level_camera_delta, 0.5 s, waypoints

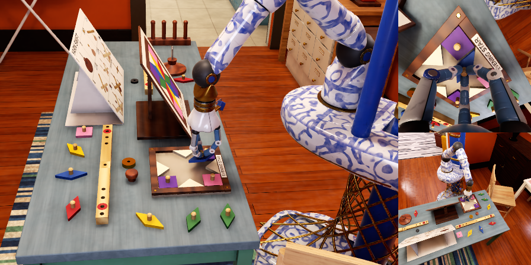R 42 777 1119, 0 100 1, 43 1 -90, 8, tips 0 -13 145, 10 6 145, -10 6 145. Base. Camera 834, 2 54 84, 100 -4 0

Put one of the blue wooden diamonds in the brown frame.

R500510500499500500492t500506497i494497497m507495496
